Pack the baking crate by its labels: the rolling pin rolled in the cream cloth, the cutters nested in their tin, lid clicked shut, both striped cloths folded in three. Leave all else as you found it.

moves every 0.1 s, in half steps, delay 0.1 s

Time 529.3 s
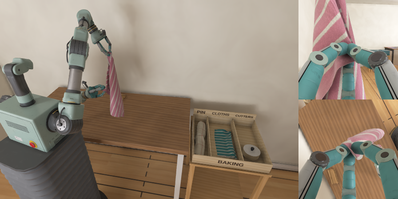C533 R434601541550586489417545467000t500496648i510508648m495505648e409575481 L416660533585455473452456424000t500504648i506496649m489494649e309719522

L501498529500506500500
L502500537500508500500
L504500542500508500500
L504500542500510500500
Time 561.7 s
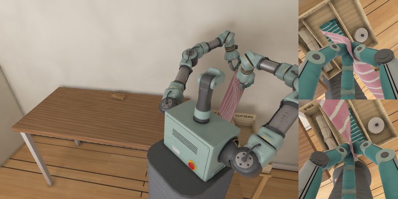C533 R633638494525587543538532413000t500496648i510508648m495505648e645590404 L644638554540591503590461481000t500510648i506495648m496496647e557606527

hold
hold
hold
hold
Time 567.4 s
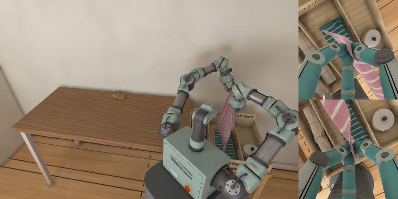C533 R633681494525587543538532413000t500496648i510508648m495505648e644633404 L644681554540591503590461481000t500510648i506495648m496496647e558649526

R500500498
hold
hold
hold
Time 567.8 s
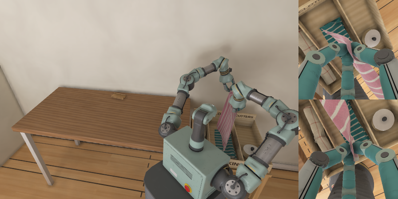C533 R633681494525587543538532413000t500496648i510508648m495505648e645633404 L644681554540591503590461481000t500510648i506495648m496496647e558649527

R503500495 L503498495
R508500494 L508500494
R516502493 L516502492500500498500
R522504493 L523504491
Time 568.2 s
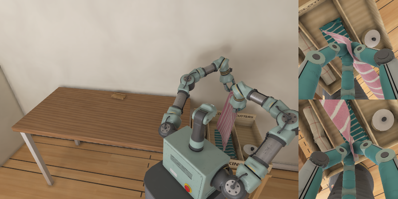C533 R634681494525587543538532413000t500496648i510508648m495505648e645633403 L644681554540591503590461481000t500510648i506495648m496496647e558649526

R527504492 L527504490503500497500
R529506490 L529504490
R531504491 L529504490503500497500
R531504491 L531504489
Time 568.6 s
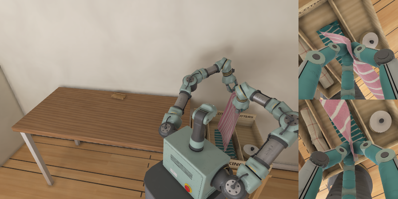C533 R638682493525587543538532413000t500496648i510508648m495505648e647634402 L649682553542591504590460481000t500510648i506495648m496496647e562650525

R531504491 L531504489501500496500
R529504490 L531504489
R529506490 L531504489501500496500
R529504490 L529504488503500497500
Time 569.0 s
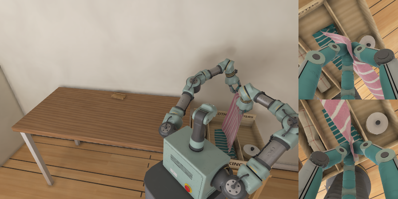C533 R643683493525587543538532413000t500496648i510508648m495505648e649636400 L655683553543590504589458481000t500510648i506495648m496496647e567651523

R531506491 L529506488
R531504491 L529506488503500497500
R531504491 L531504489
R531504491 L531504491501498496500
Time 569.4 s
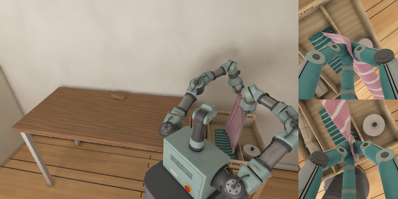C533 R649685492525587543538532413000t500496648i510508648m495505648e652638398 L661684551545589505588457480000t500510648i506495648m496496647e573652520

R527504490 L527504490
R525504491 L523504491503500497500
R518502492 L517502490
R514500495 L512500493
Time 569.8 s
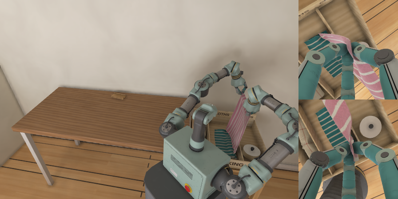C533 R654686491525587543538532413000t500496648i510508648m495505648e654639396 L666685551546589506588456481000t500510648i506495648m496496647e579654515

L504500493
hold
L495500495
hold
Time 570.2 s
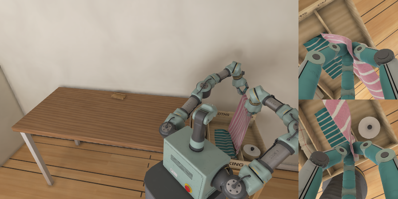C533 R656686490525587543538532413000t500496648i510508648m495505648e654640396 L668686550546588506587456480000t500510648i506495648m496496647e582655513

hold
hold
hold
L494500492
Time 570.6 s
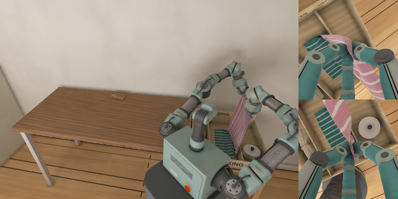C533 R656686490525587543538532413000t500496648i510508648m495505648e654640396 L668686550546588506587456480000t500510648i506495648m496496647e582655513

R500496498 L492500492
hold
hold
hold
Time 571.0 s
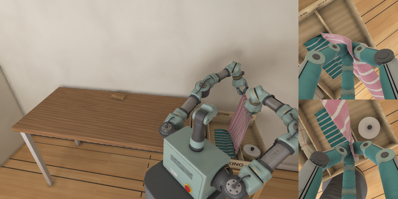C533 R656686490525587543538532413000t500496648i510508648m495505648e654640396 L667686550546588506587456480000t500510648i506495648m496496647e580655514

hold
hold
hold
L495500495
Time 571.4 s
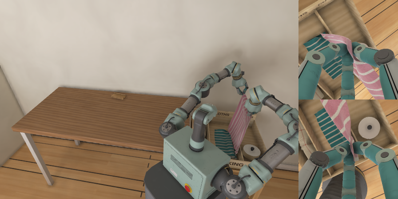C533 R656686490525587543538532413000t500496648i510508648m495505648e654640396 L667686550546588506587456480000t500510648i506495648m496496647e580655514

hold
hold
hold
hold
hold
hold
hold
hold
hold
hold
hold
hold
hold
hold
L495498495
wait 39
R497502497 L493504494
R494508499 L491508496
R488514499 L486514497
R484516500 L480516499
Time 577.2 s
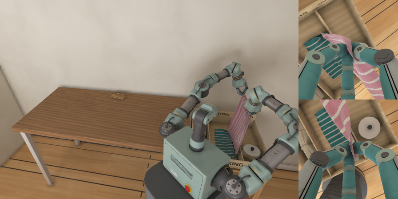C533 R656686490525587543538532413000t500496648i510508648m495505648e654640396 L667687550546588506587456480000t500510648i506495648m496496647e579655515

R475514502 L473516500
R470512503 L467512502498500501500
R466510504 L465510502
R466512504 L465510502
